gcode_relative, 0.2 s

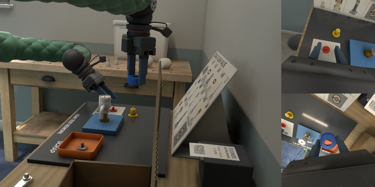R 723 -184 212, 0 0 -100, 47 -88 0, 50. L 647 107 63, 72 -17 -67, -23 -97 0, 44. Base. Camera 669 -1022 396, 8 96 -26, 100 -7 5

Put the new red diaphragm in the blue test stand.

T1 G91 G1 X0.0 Y0.0 Z0.0 A0.0 B0.0 C0.0 S40.1
T2 G91 G1 X6.0 Y0.1 Z-15.3 A0.0 B0.0 C0.0 S30.3
